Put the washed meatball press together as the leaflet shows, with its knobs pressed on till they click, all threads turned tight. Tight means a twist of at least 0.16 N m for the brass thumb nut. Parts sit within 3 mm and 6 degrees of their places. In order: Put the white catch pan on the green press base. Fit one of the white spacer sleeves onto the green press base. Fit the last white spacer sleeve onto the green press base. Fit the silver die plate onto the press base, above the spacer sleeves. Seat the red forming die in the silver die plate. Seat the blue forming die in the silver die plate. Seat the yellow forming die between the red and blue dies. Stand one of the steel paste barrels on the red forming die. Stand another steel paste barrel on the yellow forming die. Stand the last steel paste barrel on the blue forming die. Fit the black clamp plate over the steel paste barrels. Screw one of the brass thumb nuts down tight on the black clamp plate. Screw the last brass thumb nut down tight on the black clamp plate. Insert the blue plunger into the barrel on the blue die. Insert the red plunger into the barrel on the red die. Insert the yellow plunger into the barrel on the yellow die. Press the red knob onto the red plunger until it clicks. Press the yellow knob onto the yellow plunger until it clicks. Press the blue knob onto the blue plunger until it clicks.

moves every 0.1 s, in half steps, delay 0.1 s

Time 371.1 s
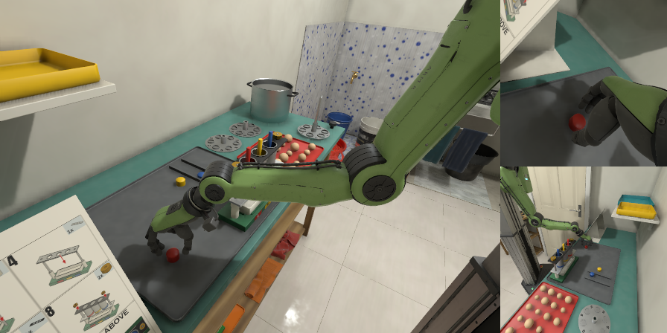C533 R465629352500600500400500505043t514517625i524575626m507575626r490541566e560564348

hold
R501504501
hold
hold
Rt501505500i500495500m500495500
Rt501506500i500494500m500494500
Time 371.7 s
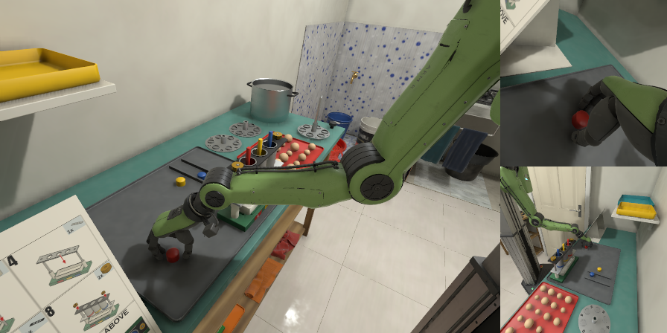C533 R465631352500600500400500505043t514518625i524575626m507575626r490541566e560564348

Ri500494500m500494500
Rt500505500i500494500m500494500
Rt500505500i500494500m500494500
Rt500505500i500494500m500494500
Rt500502500i500493500m500494500
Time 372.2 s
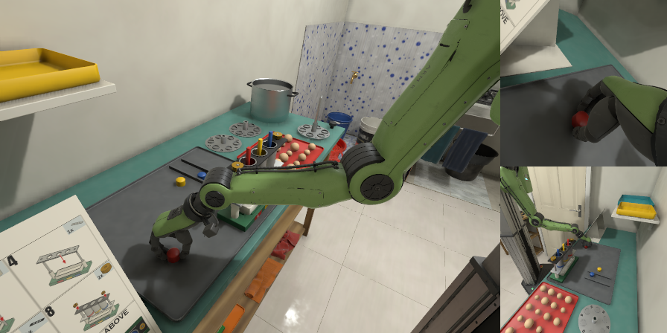C533 R465631352500600500400500505026t515525625i524566626m507566626r490541566e560564348

Rt500506499i499497499m500497499
Rt501515496i498494498m499494497r500500498
Rt502525492i498491496m499491495r500500497
Rt502525492i498489496m499490495
Ri498487496m500488495r500500497
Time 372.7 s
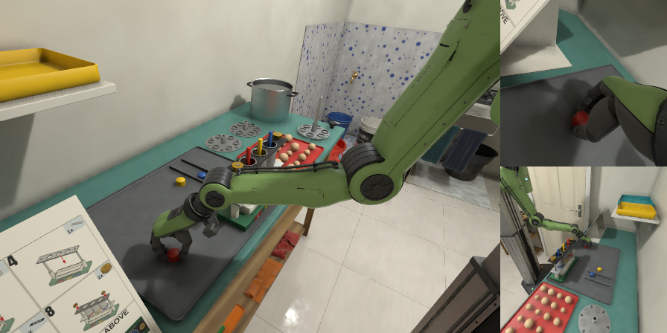C533 R465631352500600500400500505021t515528624i524564626m506564625r490541564e560564348

Rr500500497
hold
Rr500500497
R500496500
R500480500
